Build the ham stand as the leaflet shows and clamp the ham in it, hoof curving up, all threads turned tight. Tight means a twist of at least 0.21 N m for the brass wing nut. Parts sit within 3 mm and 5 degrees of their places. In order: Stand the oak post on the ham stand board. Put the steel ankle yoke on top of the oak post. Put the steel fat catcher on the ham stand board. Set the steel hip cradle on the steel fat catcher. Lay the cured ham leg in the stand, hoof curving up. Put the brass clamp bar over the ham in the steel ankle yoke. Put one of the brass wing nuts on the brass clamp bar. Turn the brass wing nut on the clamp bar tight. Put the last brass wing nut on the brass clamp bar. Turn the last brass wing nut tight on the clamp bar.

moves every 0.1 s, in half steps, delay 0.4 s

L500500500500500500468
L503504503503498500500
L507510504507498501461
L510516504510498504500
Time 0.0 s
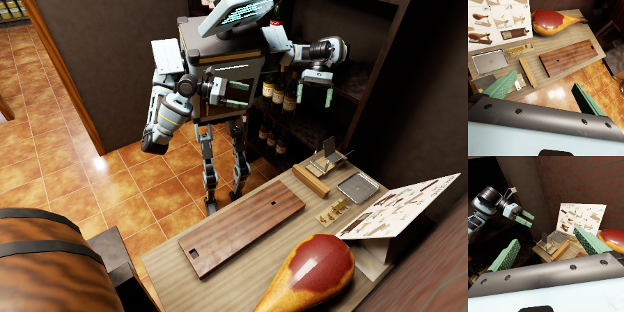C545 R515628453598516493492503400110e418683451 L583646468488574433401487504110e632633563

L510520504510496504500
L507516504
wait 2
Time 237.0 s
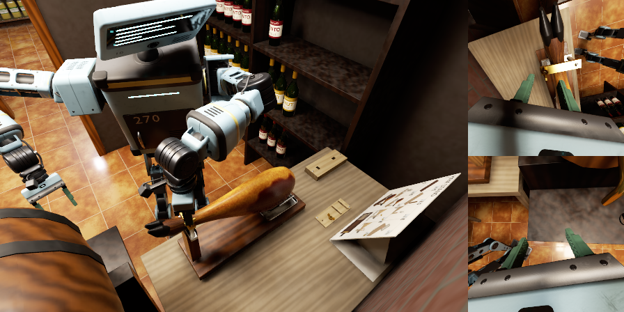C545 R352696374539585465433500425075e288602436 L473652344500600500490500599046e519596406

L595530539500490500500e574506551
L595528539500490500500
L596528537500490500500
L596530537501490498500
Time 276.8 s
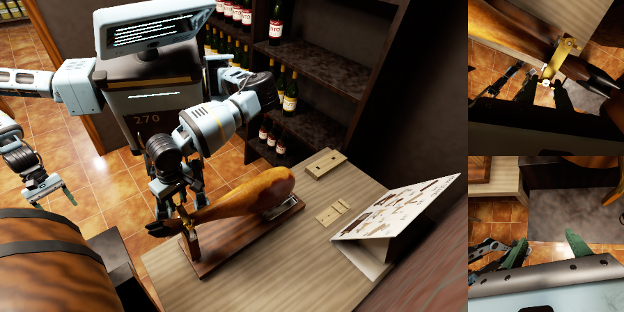C545 R352696374539585465433500425075e288602436 L460662358500600500417500444031e520597406

L500500500502620501500
L498498499500620500500
L498498499500620500500e501512498
L500498500500620503500
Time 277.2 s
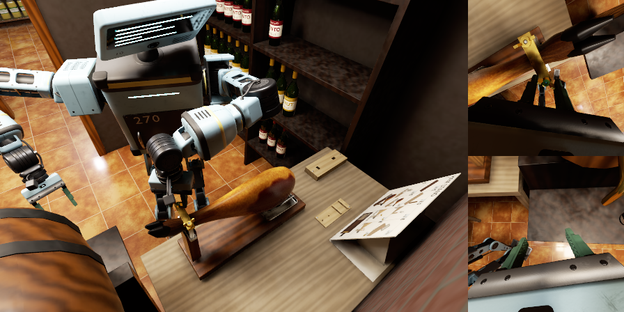C545 R352696374539585465433500425075e288602436 L460662358500600500405500531031e521601405

L500498500500620503500
L500498500500620500500
L500498500500612500500
L500498500500570500500
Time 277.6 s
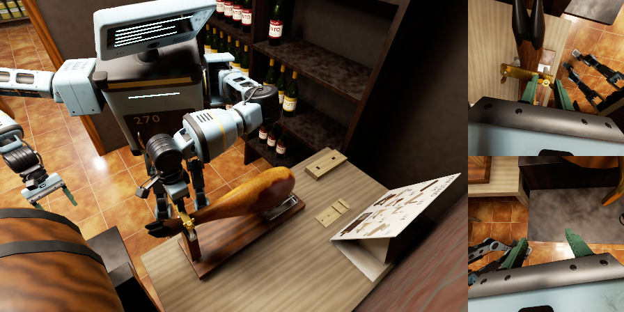C545 R353696374539585465433500425075e288602436 L460662358500600501465499594031e522605404

hold
L500498500500504500500
hold
hold
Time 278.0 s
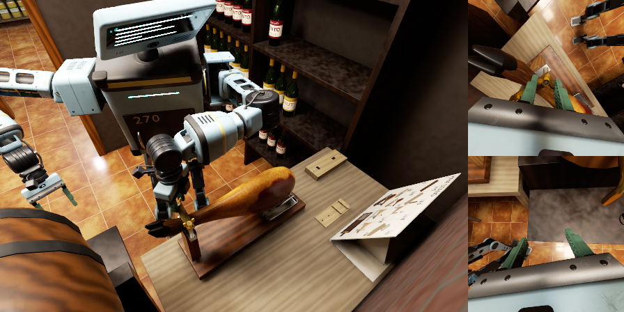C545 R352696374539585465433500425075e288602436 L460662358500600501547499588031e522608403

L499498502500500500512
hold
hold
hold
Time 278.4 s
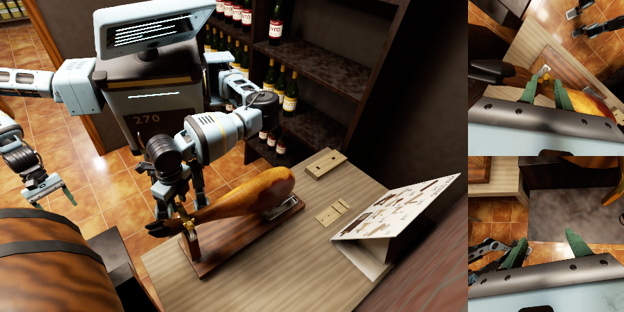C545 R352696374539585465433500425075e288602436 L460662358500600501549499587031e522608403

L500502500500492500500e502492501
L500502500498450499500e500488503
L500500500498406499500
L500496500497384500500
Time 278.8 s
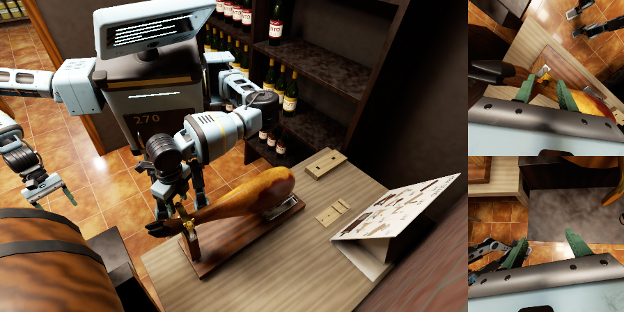C545 R352696374539585465433500425075e288602436 L459662358500600501549499587043e522608403

L500502500500380500500
L500500500500380500500e498482503
L500500500498380499500
L500498500498380499500
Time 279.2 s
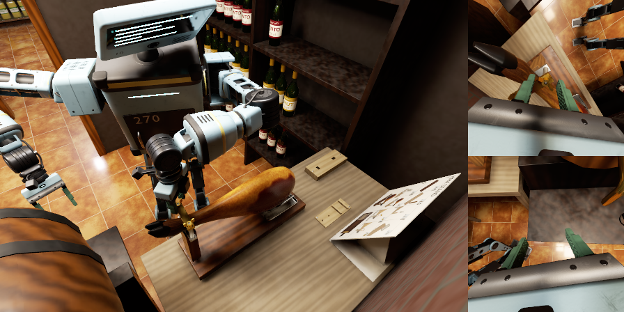C545 R352696374539585465433500425075e288602436 L459662358500600500504500600043e522606404

L500500500500380500500
L500500500500380500500e495478504
L500502500498380499500
L500500500498382499500
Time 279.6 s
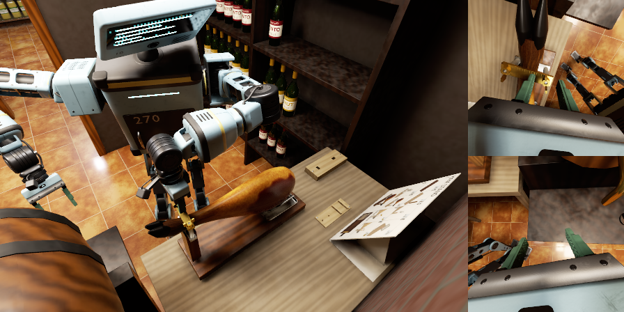C545 R352696374539585465433500425075e288602436 L460662358500600500424500565043e522602405

L500498500498382499500
L500500500500380500500
L500500500500388500500e488478503
L500500500500430500500
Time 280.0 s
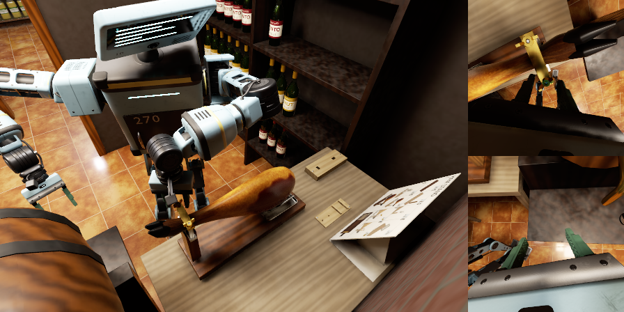C545 R352696374539585465433500425075e288602436 L460662358500600500404500471043e521598405

L500500500500474500460
L500502500500496500460
L500498500500500500460
L500498500500502500490
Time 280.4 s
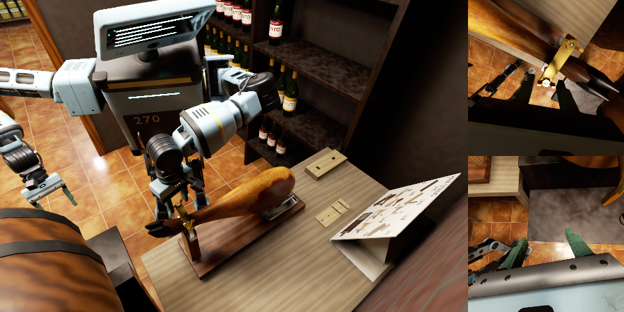C545 R353696374539585465433500425075e288602436 L460662358500600500447500415043e519594406

L500498500500510500490
L500498500500550500490
L500498500500594500500
L500498500500616500500
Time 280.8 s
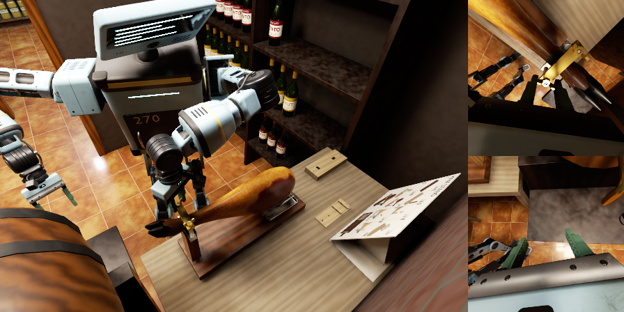C545 R352696374539585465433500425075e288602436 L459662358500600500451500413032e519594406

L500498500500620500500
L500498500500620500500
L500498500499620502500e504512498
L500498500499620502500
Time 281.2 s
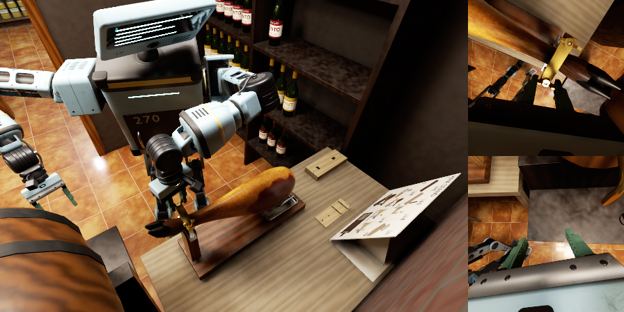C545 R352696374539585465433500425075e288602436 L460662358500600500417500445031e520598405

L500498500500620500500
L500498500502618501500
L500498500502620501500
L500498500500620500500
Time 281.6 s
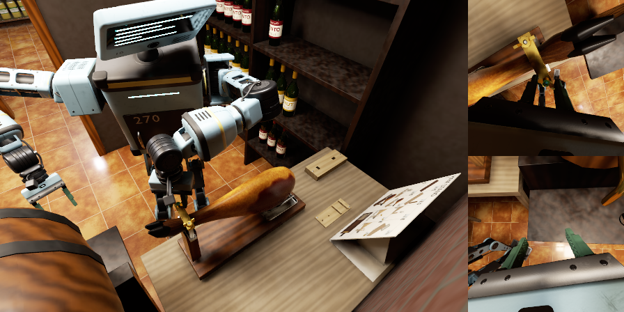C545 R352696374539585465433500425075e288602436 L460662358500600500405500531031e521601405

L500498500500620500500
L500498500500620500500e500506497
L500498500500612500500
L500496500500570500500
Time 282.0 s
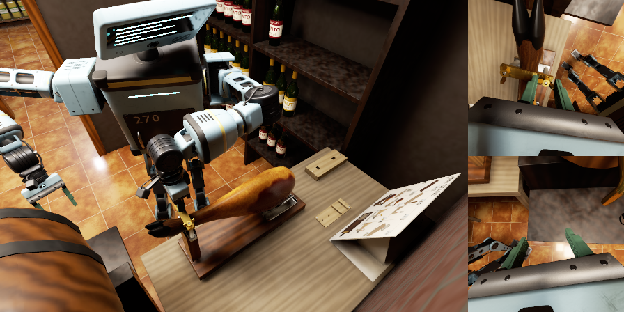C545 R352696374539585465433500425075e288602436 L460662358500600500465499594031e522606404

L500496500500526500500
hold
hold
hold
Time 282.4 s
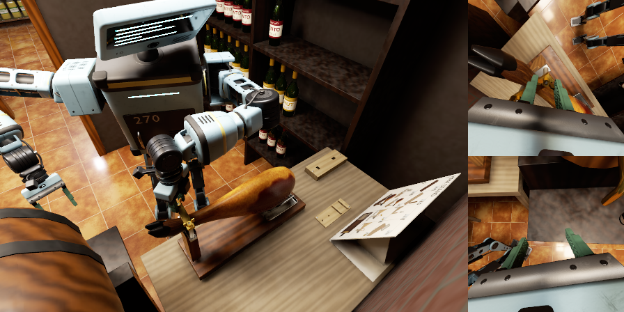C545 R352696374539585465433500425075e288602436 L460663358500600501545499589031e522608404

hold
L499496502
hold
hold
L499494502500500500512
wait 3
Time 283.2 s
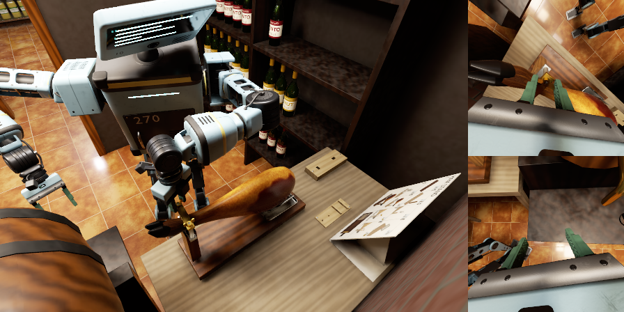C545 R352696374539585465433500425075e288602436 L460663358500600501549499587031e522608403

L501504498500492500500
L501502498500450500500
L500500500498406499500
L499500502498386499500
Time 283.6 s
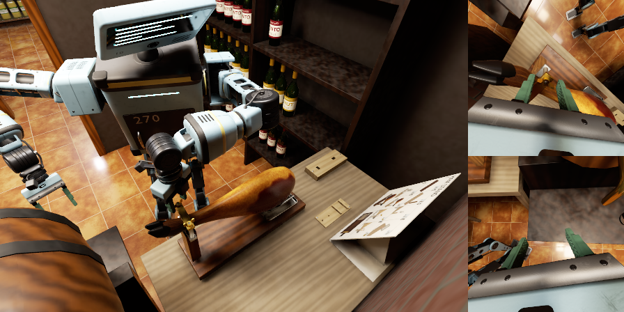C545 R352696374539585465433500425075e288602436 L459662358500600501549499587043e522607404

L499500502500382500500e499482504
L500500500500380500500
L501500498498380499500
L500500500498380499500
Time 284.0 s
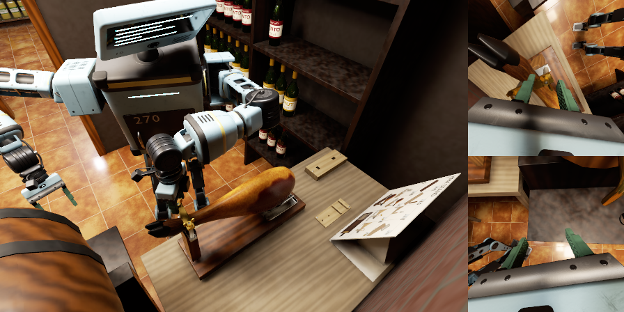C545 R352696374539585465433500425075e288602436 L459662358500600500493500600043e522606404

L500500500498380499500e497478505
L500500500498382499500
L500500503500382500500
L499498502500382500500
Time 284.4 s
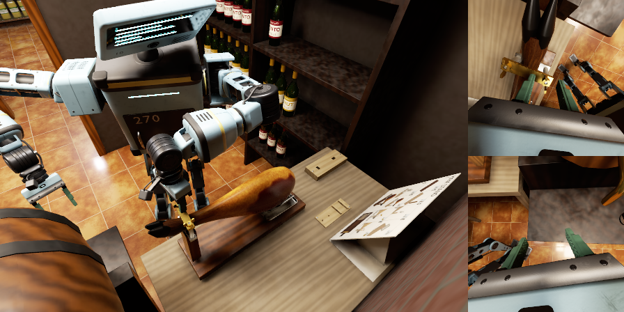C545 R352696374539585465433500425075e288602436 L460662358500600500418500557043e522603405

L500500500500380500500
L500500500498380499500e491474506
L500500500498382499500
L500498500498382499500
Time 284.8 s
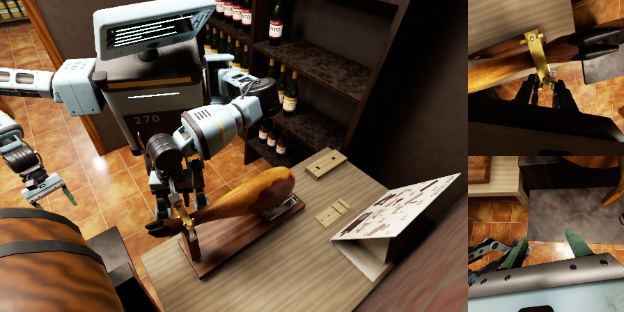C545 R352696374539585465433500425075e288602436 L459662358500600500404500472043e521598405

L500500500500380500500
L500500500500380500500
L500500500501390498500e485474507
L500500500501432498500
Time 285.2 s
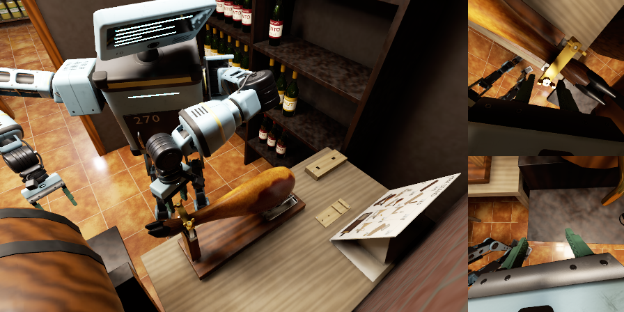C545 R352696374539585465433500425075e288602436 L459662358500600499461499408043e519593407

L500500500500474500460
L500500500500496500460
L502500501500500500462
hold
